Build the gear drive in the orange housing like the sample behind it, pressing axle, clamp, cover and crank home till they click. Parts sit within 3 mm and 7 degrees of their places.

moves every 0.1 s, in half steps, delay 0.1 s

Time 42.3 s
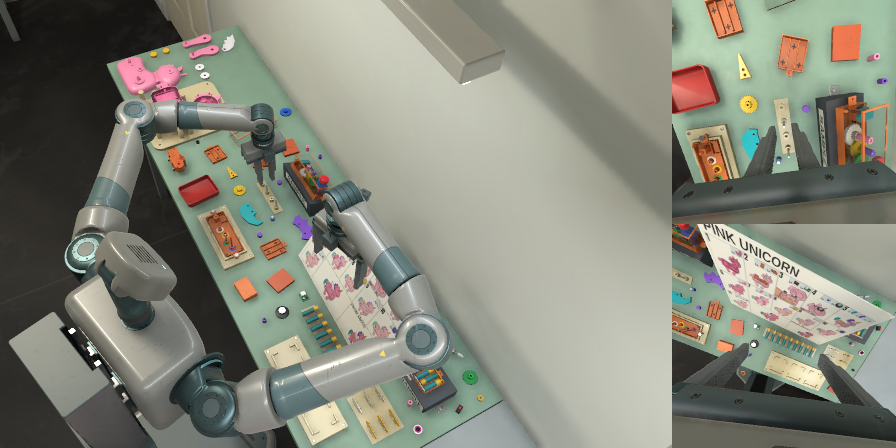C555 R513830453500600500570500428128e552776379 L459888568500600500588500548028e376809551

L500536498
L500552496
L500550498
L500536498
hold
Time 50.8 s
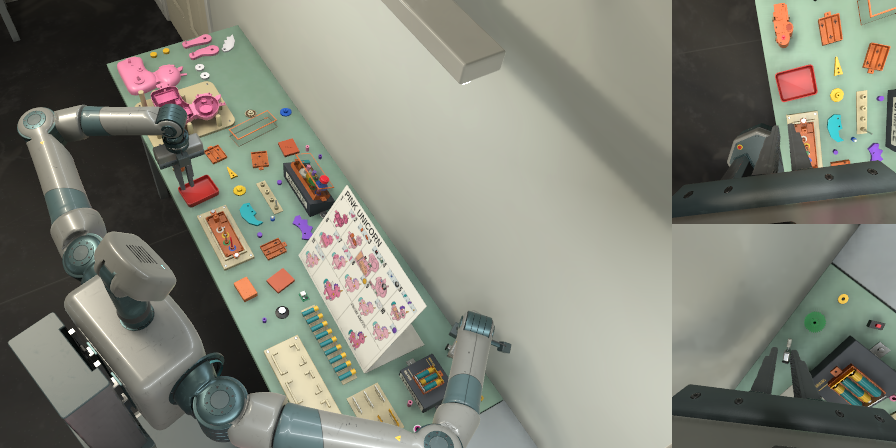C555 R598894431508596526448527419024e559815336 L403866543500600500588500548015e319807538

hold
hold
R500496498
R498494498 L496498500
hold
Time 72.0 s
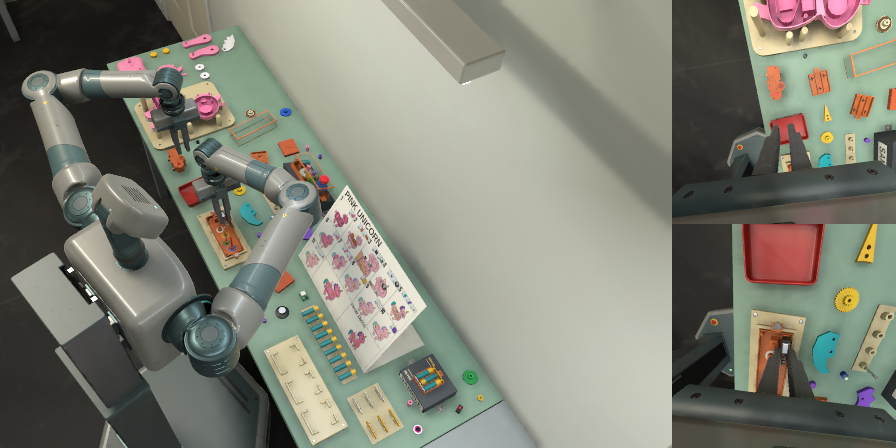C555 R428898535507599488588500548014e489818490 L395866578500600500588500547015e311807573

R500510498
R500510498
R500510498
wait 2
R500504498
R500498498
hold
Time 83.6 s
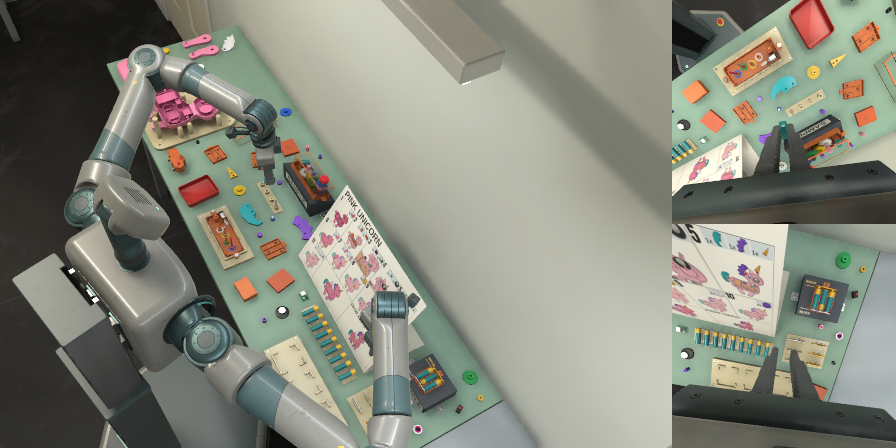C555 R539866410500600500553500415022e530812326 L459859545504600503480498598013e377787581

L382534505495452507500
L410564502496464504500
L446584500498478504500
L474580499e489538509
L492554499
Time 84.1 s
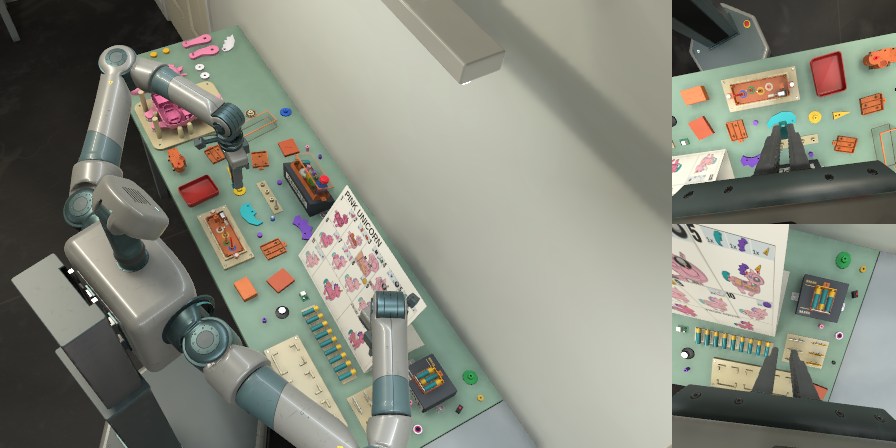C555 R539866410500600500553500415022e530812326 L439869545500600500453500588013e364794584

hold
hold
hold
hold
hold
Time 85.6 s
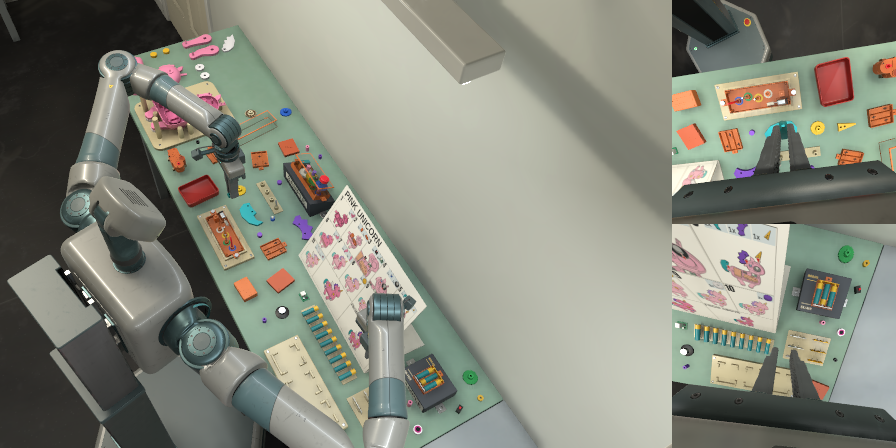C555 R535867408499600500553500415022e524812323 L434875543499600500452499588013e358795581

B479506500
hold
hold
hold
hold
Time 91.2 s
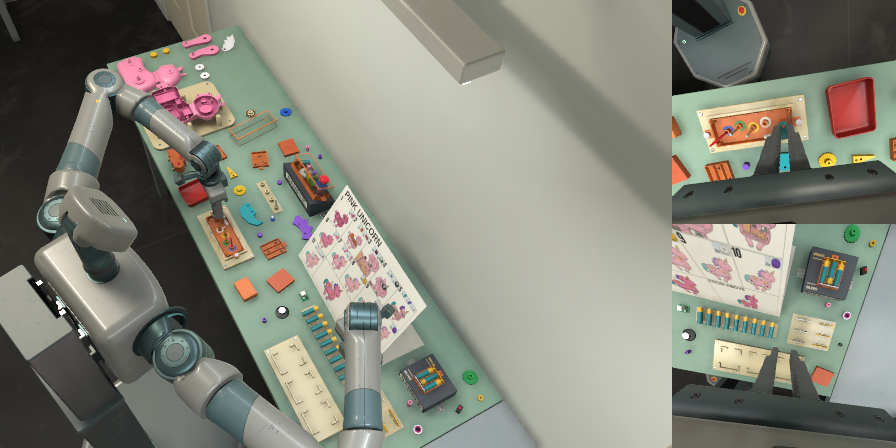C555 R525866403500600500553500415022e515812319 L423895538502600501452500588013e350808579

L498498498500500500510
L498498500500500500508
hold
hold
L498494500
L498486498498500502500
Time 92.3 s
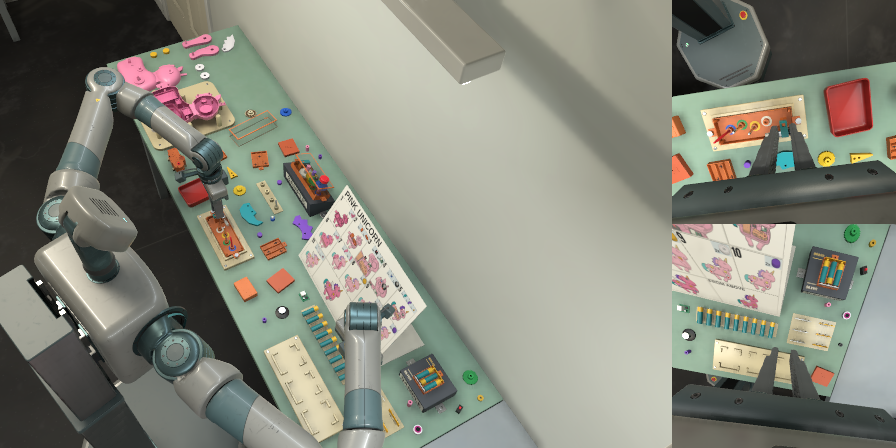C555 R525866403500600500553500415022e515812319 L423892538500600500452500588021e351807578

L498498500500500500479
hold
L498500500
hold
L498502500
L498506500
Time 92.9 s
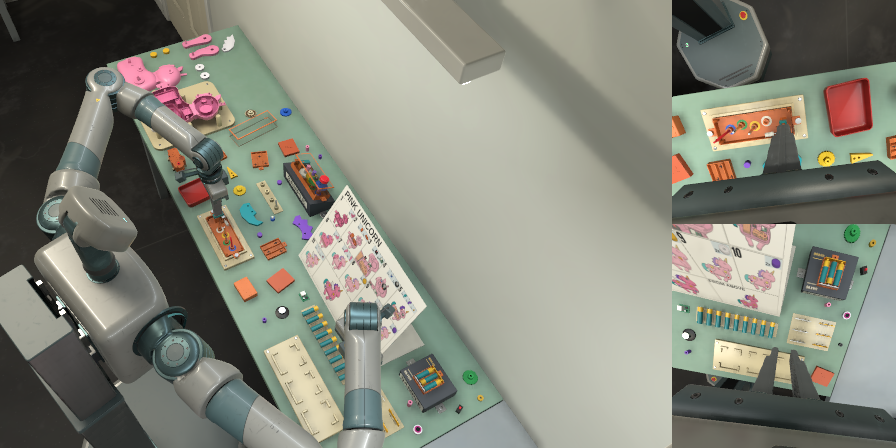C555 R525866403500600500553500415022e515812319 L423892538500600500452500588000e351807578

L498510500
L498514500
L498516500
L496518500
L496524500
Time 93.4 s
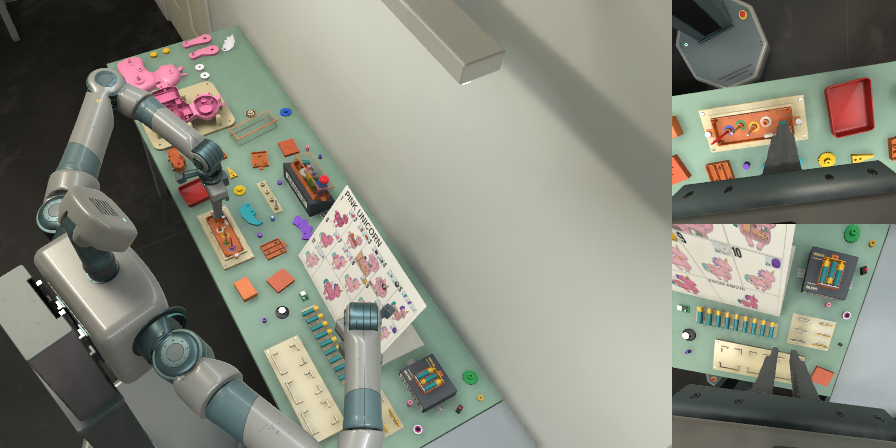C555 R524866402500600500553500415022e515811319 L424894538500600500452500588000e351808578

L496530500
L496532500
hold
L496524500
L496508498
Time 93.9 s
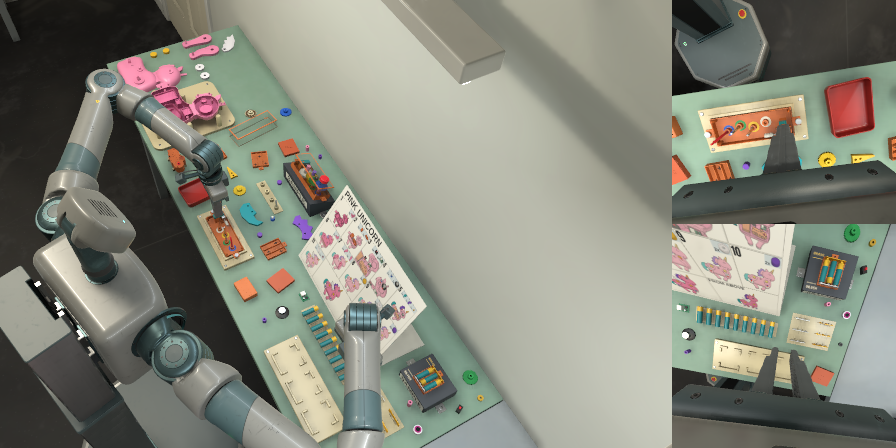C555 R524866402500600500553500416022e515811319 L424894538500600501452499588000e351808578

L496500498
hold
hold
hold
hold
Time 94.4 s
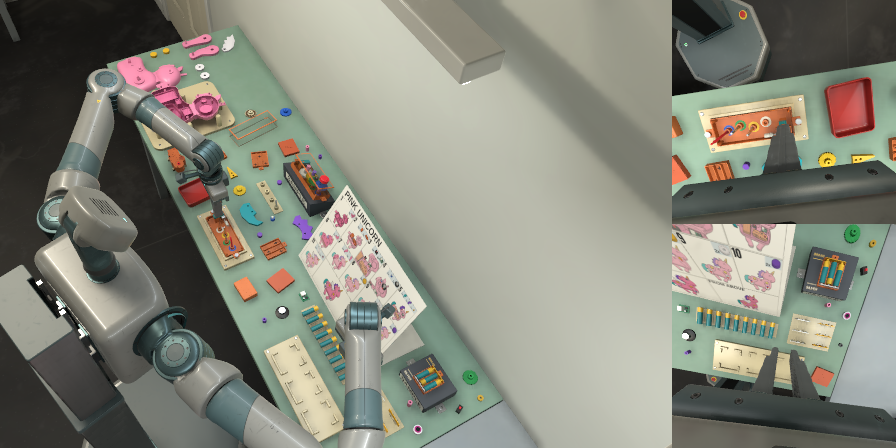C555 R525866403500600500553500415022e515812319 L424894538500600500452500588000e351808578

hold
L498478500e502480498
L500458500
L517438506500510500500
L540434512500522500500
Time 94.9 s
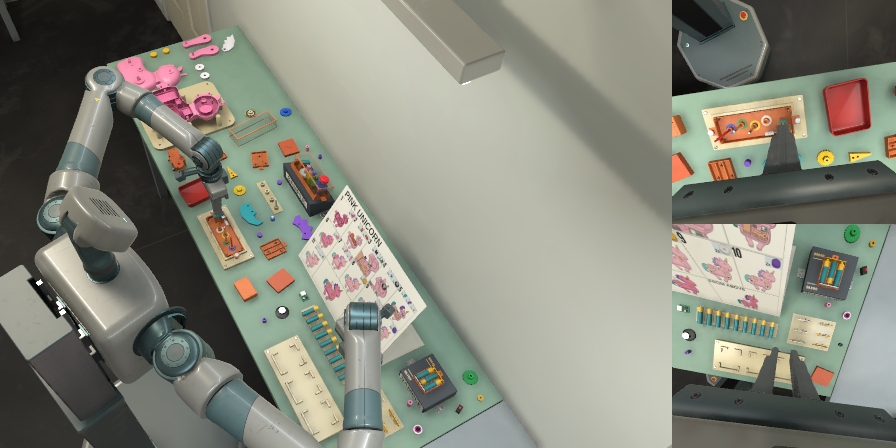C555 R525866403500600500553500415022e515812319 L424889539500600500453500588000e351804578

L573448524500538500500
L600466533500552500529
L619480539500562500500
L625488541500564500500e603498483
L627488541500566498500e604500479
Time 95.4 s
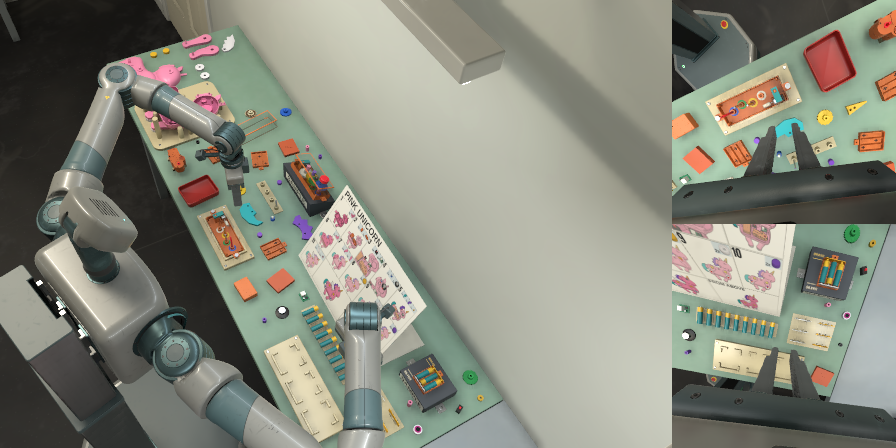C555 R525866403500600500553500415022e515812319 L444881545499600500487500599029e366801576

L625492539500564498500e602500475
L611508536502558498500e590516476
L590526530502548498500e580526477
L556538520502532498500
L527538511
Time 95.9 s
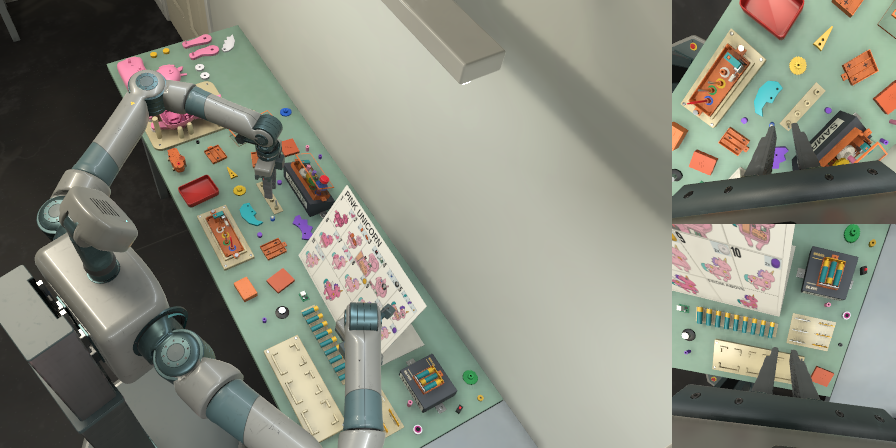C555 R525866403500600500553500415022e515812319 L465883552499600499524501597029e382802572

L509528505
L500516502
L498506500
hold
hold
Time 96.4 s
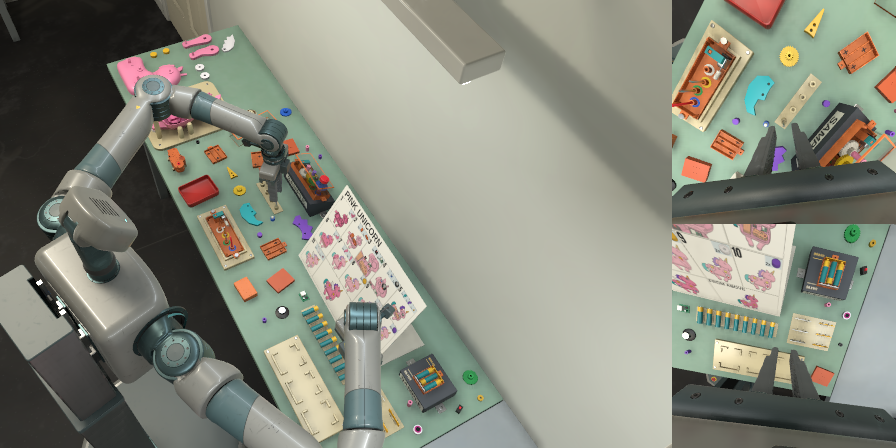C555 R525866403500600500553500415022e515812319 L467888553500600500528500596029e385806572

hold
L496518500500500500488
L496538498
L498552498
L498552498
L498536500
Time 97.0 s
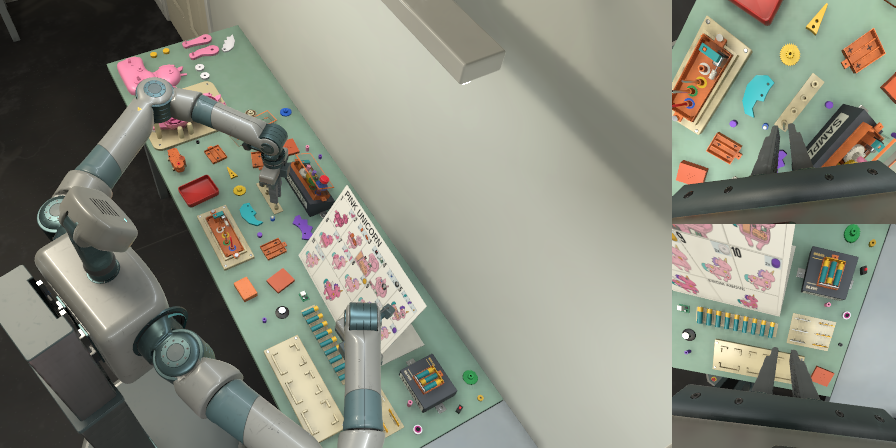C555 R525866403500600500553500415022e515812319 L467893553500600500528500596017e386809572

hold
hold
L498498500500500498483
hold
hold
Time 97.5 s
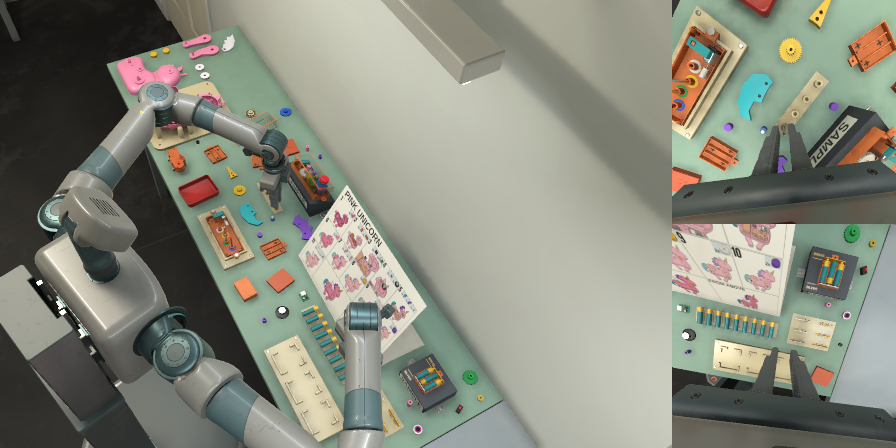C555 R525866403500600500553500415022e515812319 L467897553500600500528500596004e386812572

L498498498500500500500
hold
hold
hold
L498462500e504474498
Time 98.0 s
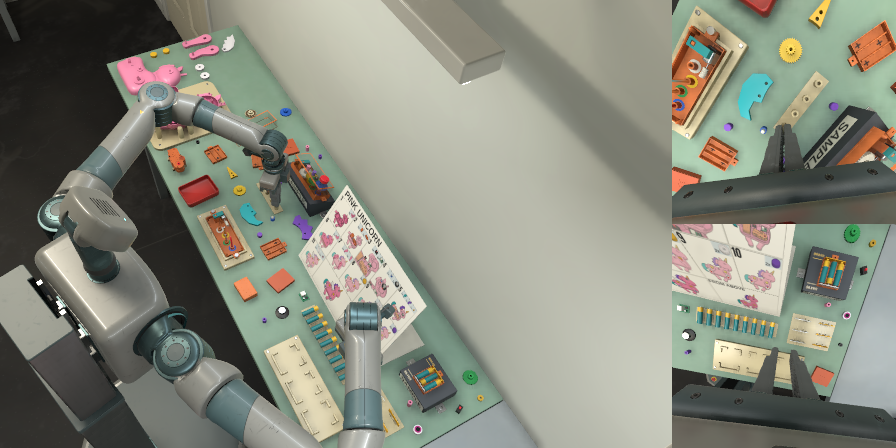C555 R525866403500600500553500415022e515812319 L467897553500600500528500596004e386812572

L496424498
L489388495500504500500
L474382487500512500500
L442410470500530500500
L408448454500546500500e435472517
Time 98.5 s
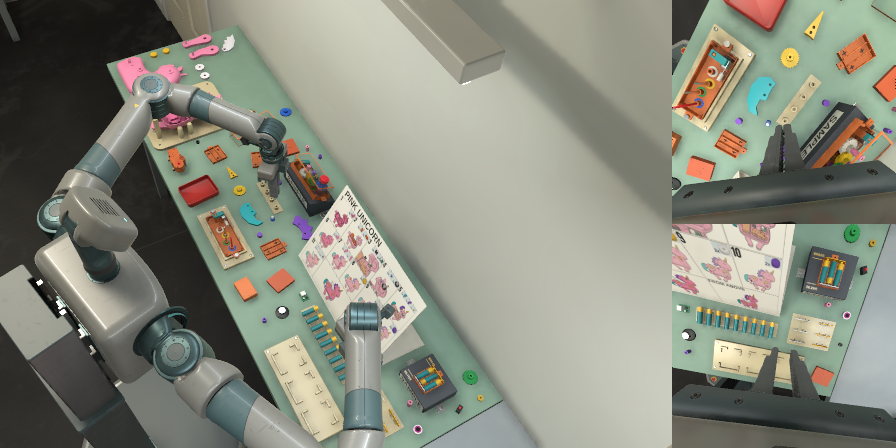C555 R525866402500600500553500415022e515812319 L466883552500600500530499595004e384803572

L383480440500558502500e424486520
L374494433498564502500e418494521
L372498431498566502500e423498516
L374502431498566502500e425500514
L378512435498564502500
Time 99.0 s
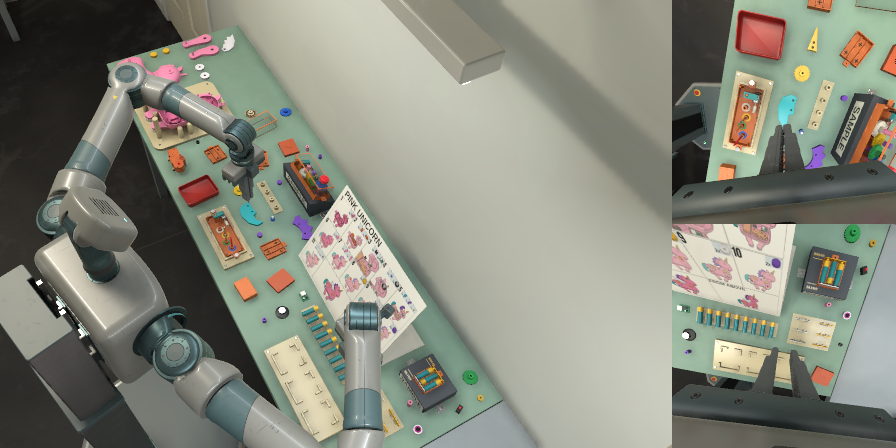C555 R525866403500600500553500416022e515812319 L442876539501600501568499574004e364799576

L391524441498558502500
L421550458498540502500
L455570475498522502500
L481572490
L494558497500504500500
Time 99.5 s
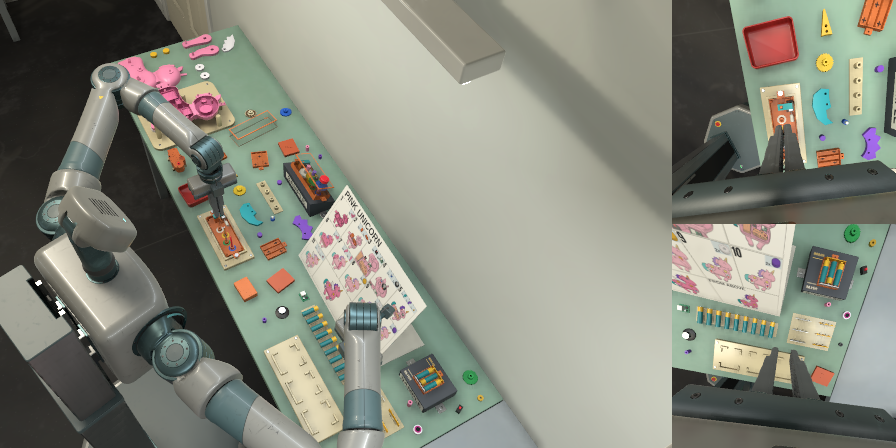C555 R524866403500600500553500415022e515812319 L425883529500600500587500550004e357803578

L496534498
L496518498
hold
hold
hold
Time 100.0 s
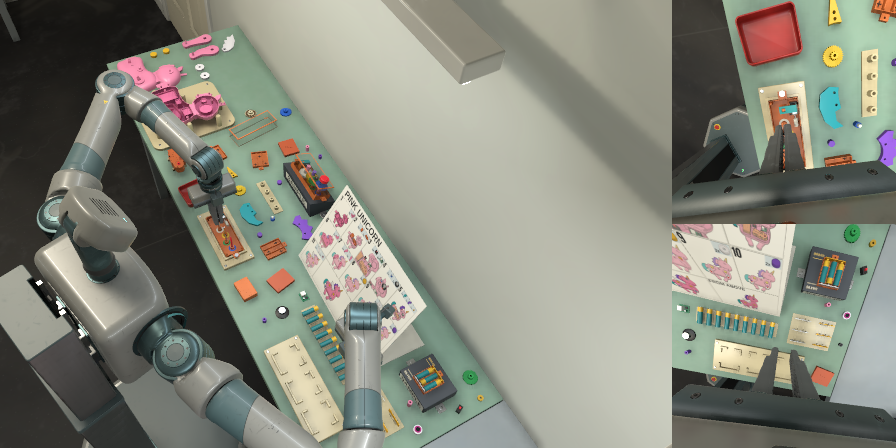C555 R525866403500600500553500415022e515812319 L425891529500600500588500548004e357808578

hold
L498502500
L498504500
L498508500
L498510498
L498512498
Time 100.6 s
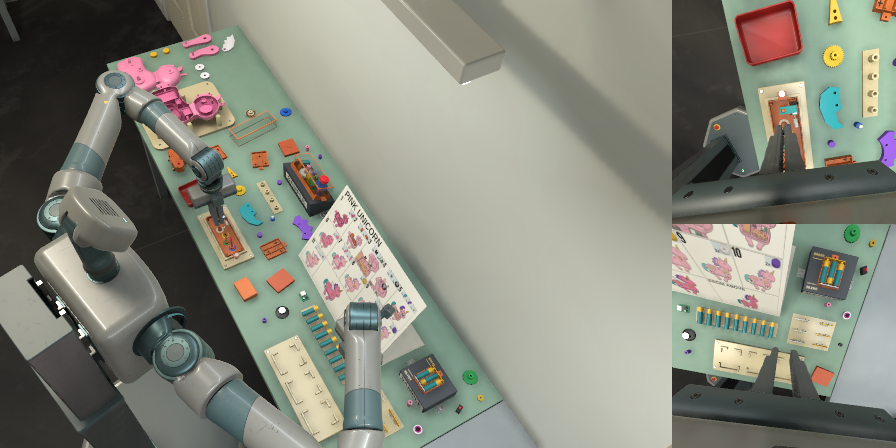C555 R525866403500600500553500415022e515812319 L425892529500600500588500548004e357809578

L498512500
L498512500
hold
L498506500
hold
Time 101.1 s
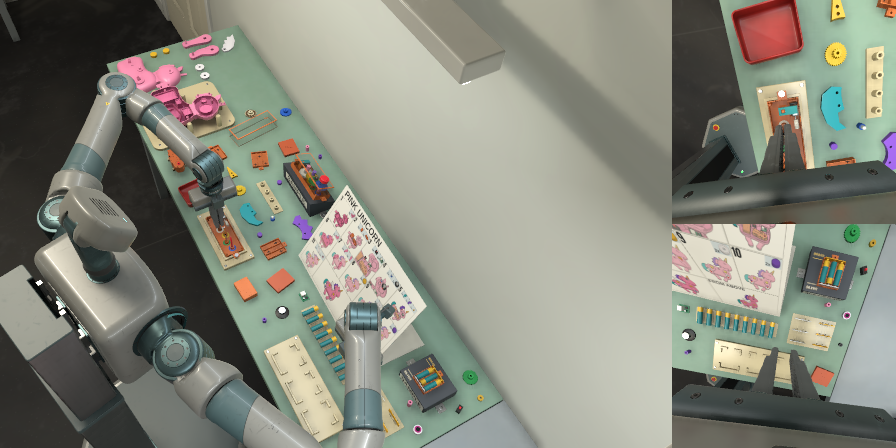C555 R525866403500600500553500415022e515812319 L425894529500600500588500548004e358811578

hold
hold
L498500500500500500511
hold
hold
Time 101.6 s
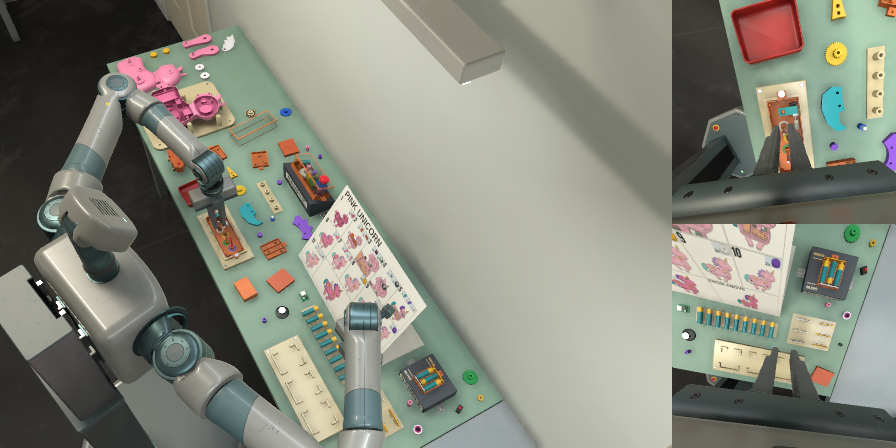C555 R525866403500600500553500415022e515812319 L425895529500600500588500548015e358811578

hold
L496486500
L496462500
L496436504e488456499
L495414511
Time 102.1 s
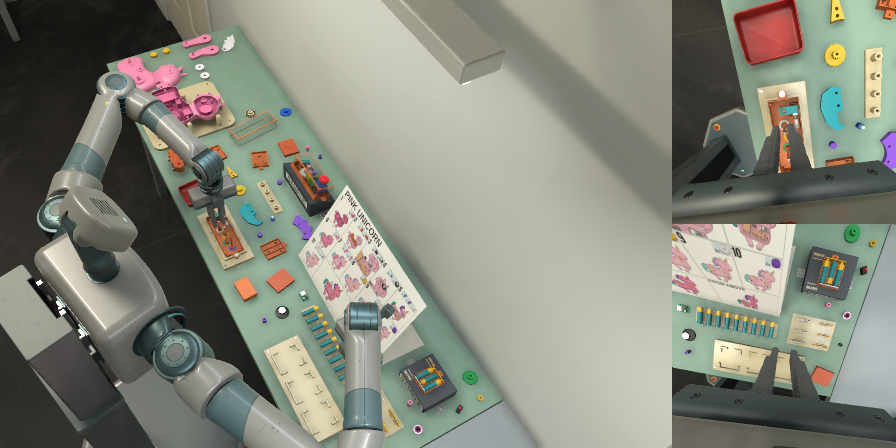C555 R525866403500600500553500415022e515812319 L425890529500600500588500548015e357808578

L488418536
L476440573
L463468609500500500521
L457488627
L456496634e407508496
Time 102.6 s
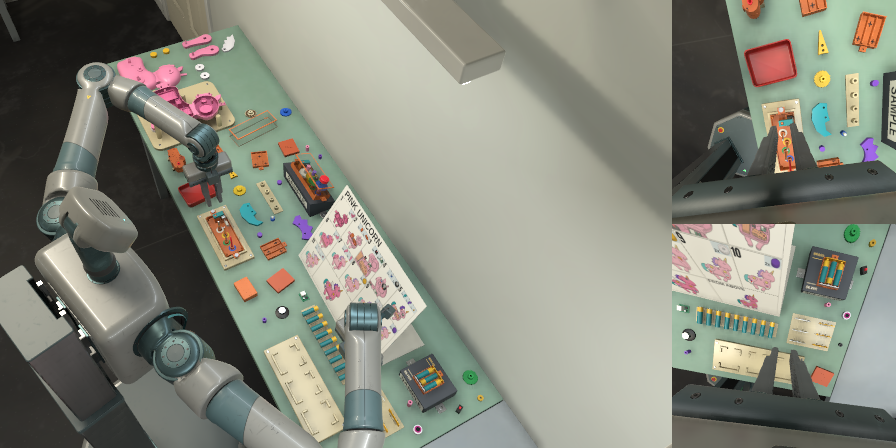C555 R525866403500600500553500415022e515812319 L420879544500600500588500548036e342803578

L456500634
L458498633
L458498633
L458500633
L456500634e457508493
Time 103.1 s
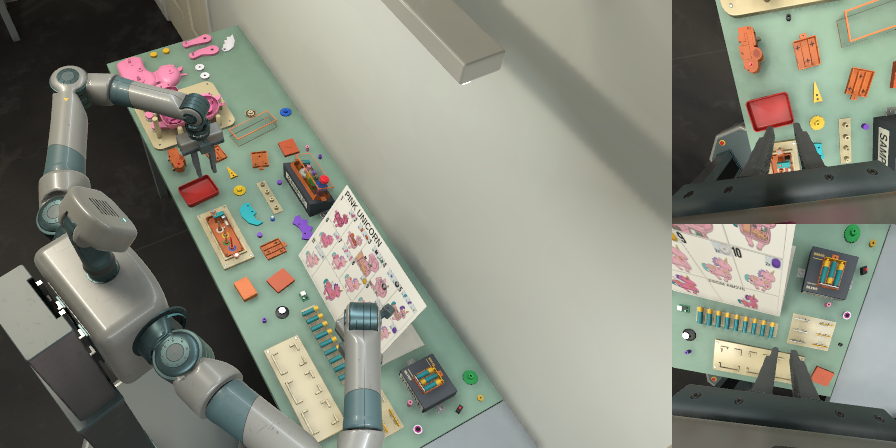C555 R524866403500600500553500415022e515812319 L412879572500600500588500548036e327805576

L456500634e467502494
L456498634
L458498633
L458498633
L460502633
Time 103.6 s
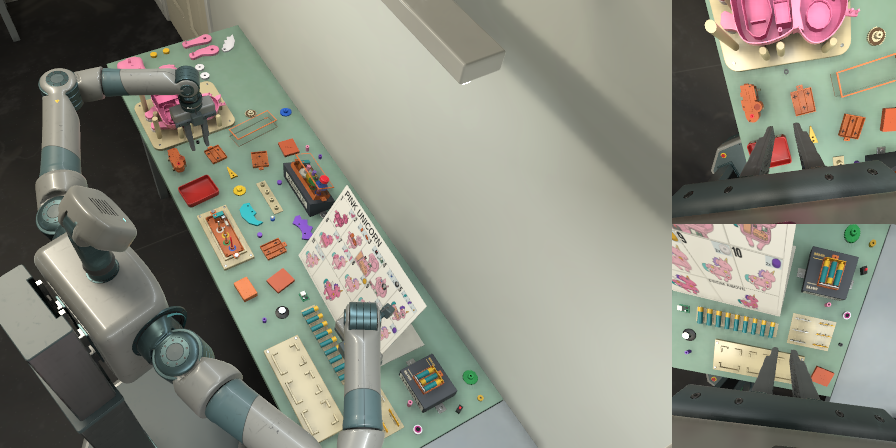C555 R524866403500600500553500415022e515812319 L403879600500600499588500548036e321807575

L460506631
L466532610
L476570577502500500500e525522507
L486596542
L496594517
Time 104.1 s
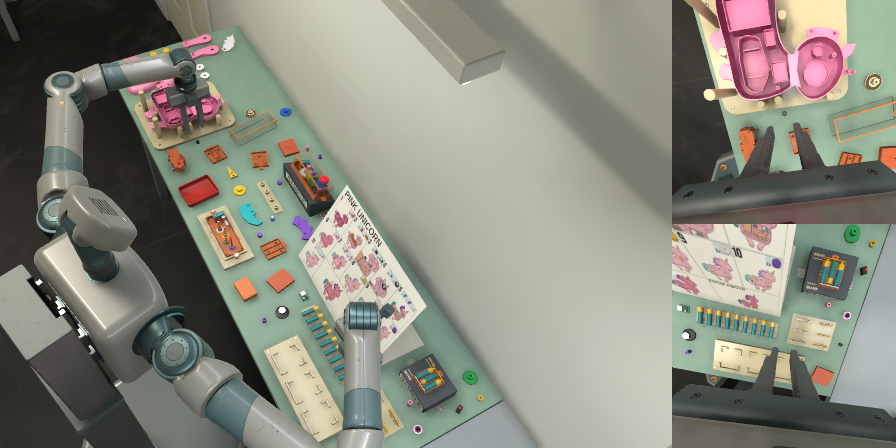C555 R524866403500600500553500415022e515812319 L396886620500600499588500548036e323809576

L498572504
L500540500
L500518498
hold
hold
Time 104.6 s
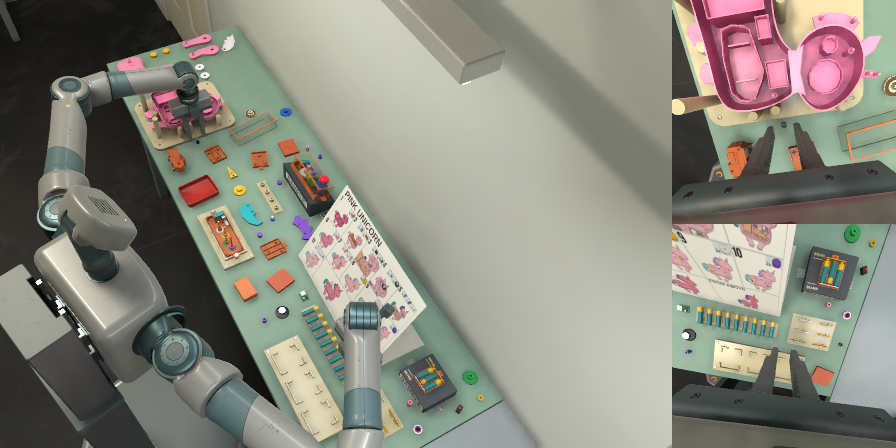C555 R524866403500600500553500415022e515811319 L396898622500600500588500548036e325814576

hold
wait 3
L500498496
hold
hold
hold
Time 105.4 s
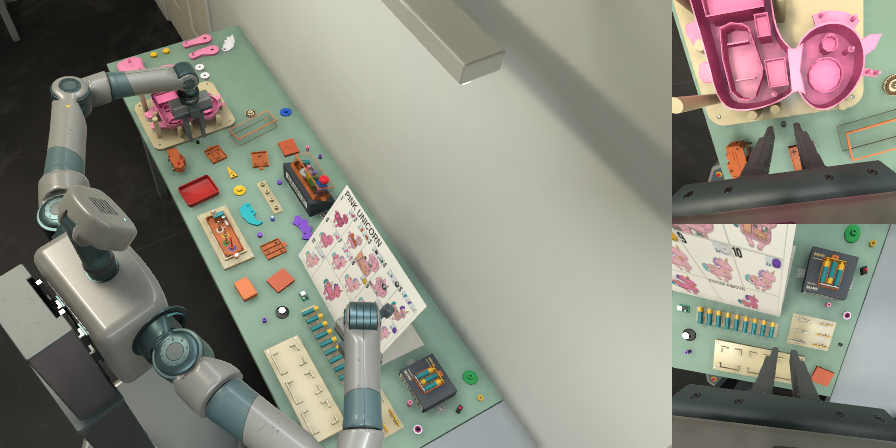C555 R524866403500600500553500415022e515811319 L396898621500600500588500548036e325814576

L498498498500500500484
L498502498
L498506500
L498512500
L498512500
L498514498
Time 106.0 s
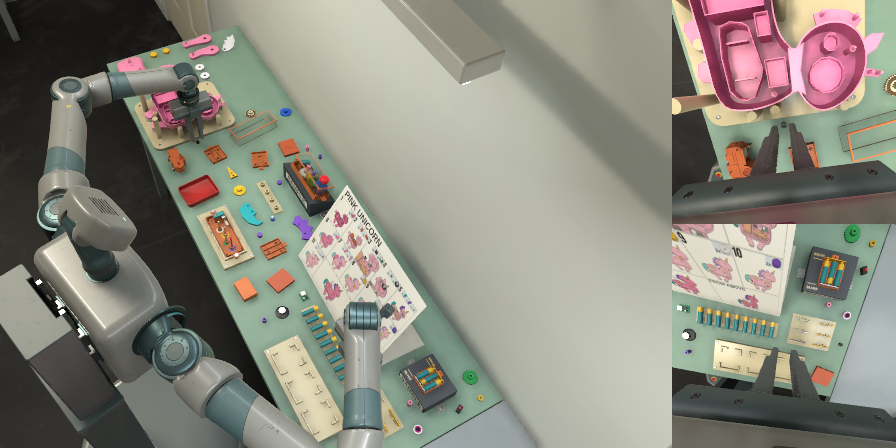C555 R524866403500600500553500415022e515811319 L396899622500600500588500548020e326815576

L498512500
L498512500
L498512500
L498512500
L498514500
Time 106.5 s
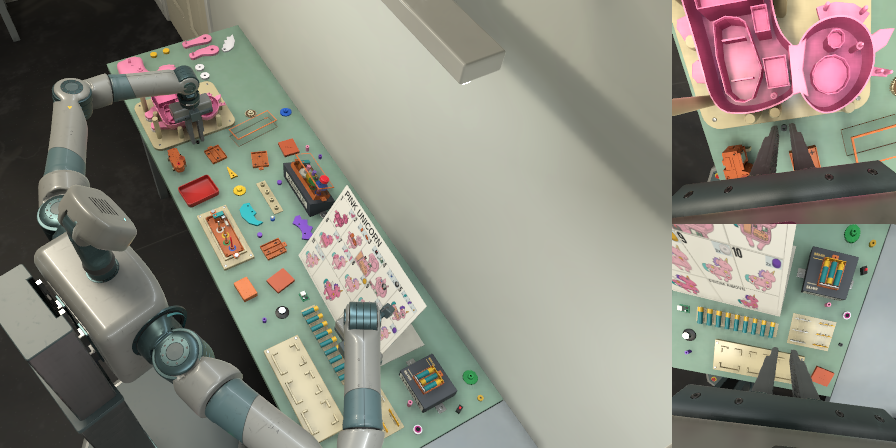C555 R524866403500600500553500415022e515811319 L396902622500600500588500548020e326816577

L498512498
L498508498
hold
hold
hold
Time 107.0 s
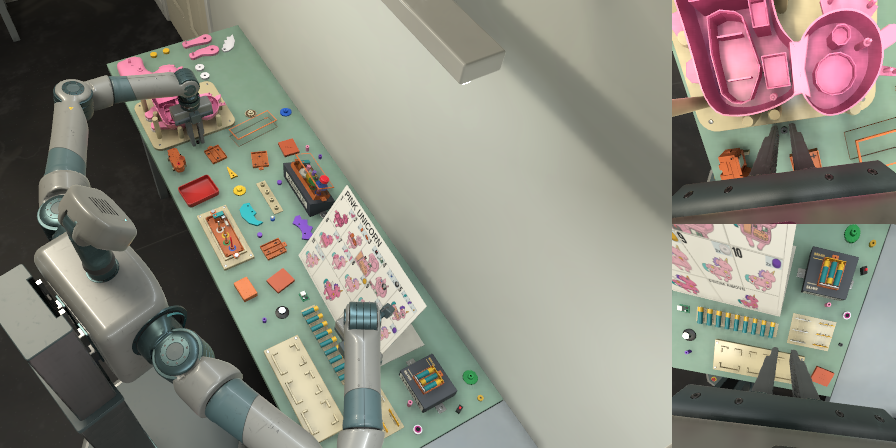C555 R524866403500600500553500415022e515811319 L396905622500600500588500548020e326817577

L498498500500500500480
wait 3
L500498498
hold
hold
L500462498
L498424498e496470498
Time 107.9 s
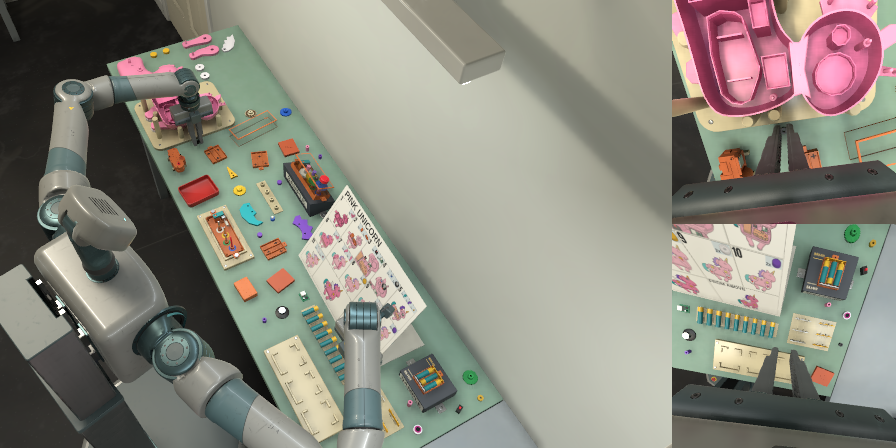C555 R524866403500600500553500415022e515811319 L396904622500600500588500548011e326817577

L498386498e494454499
L499374492
L510386465
L523412431
L533448398
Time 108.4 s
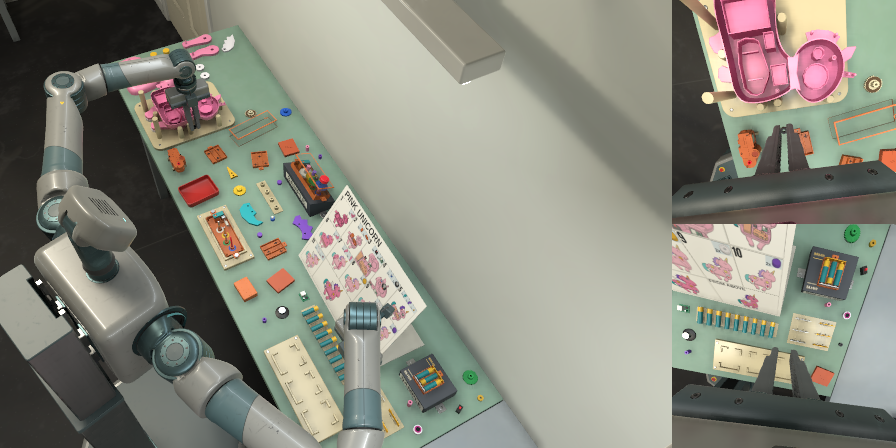C555 R524866403500600500553500415022e515812319 L397881617500600500588500548011e323808576

L539474377e498484498
L542490367
L544496365
L543500363
L543500363
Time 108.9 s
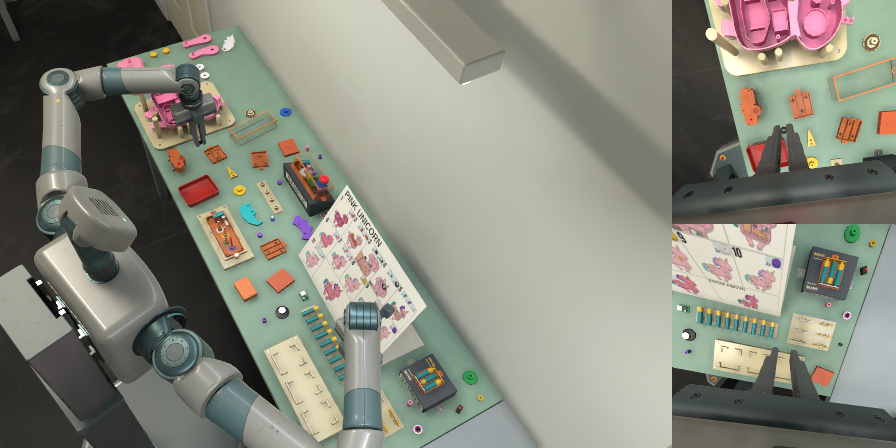C555 R524866403500600500553500415022e515812319 L405878594500600501588500548011e322806575

L543502363e541494508
L543500363e549490509
L545500362e559488510
L545500360e569486509
L543500363
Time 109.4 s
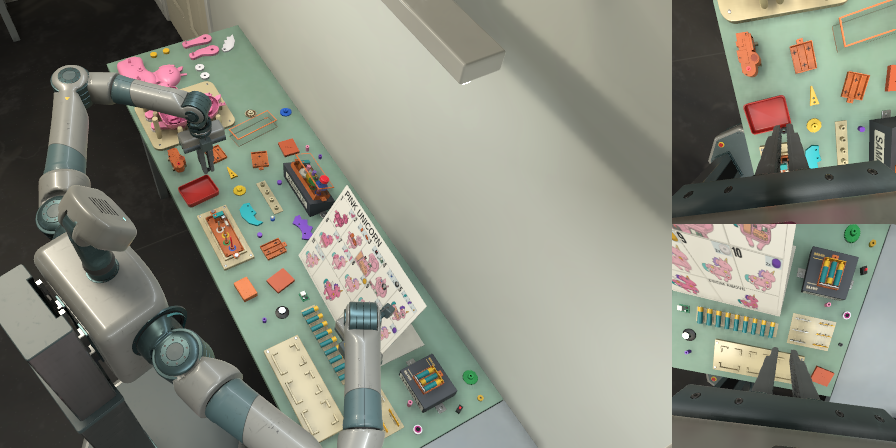C555 R524866403500600500553500415022e515811319 L416878563500600501588500548011e333804577

L543500363
L544498365
L544500365e608486498
L542508367
L537522377
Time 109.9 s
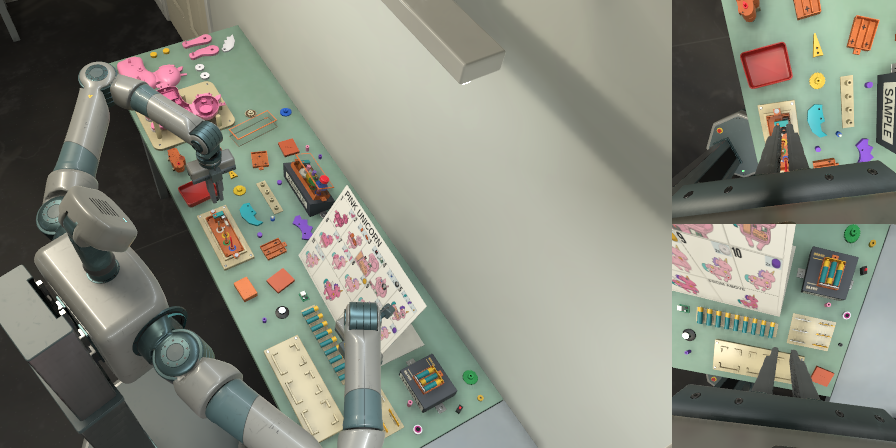C555 R525866403500600500553500415022e515812319 L425878538500600501588500548011e349802578

L527542411
L514556448
L504548479
L497530494
L496514500
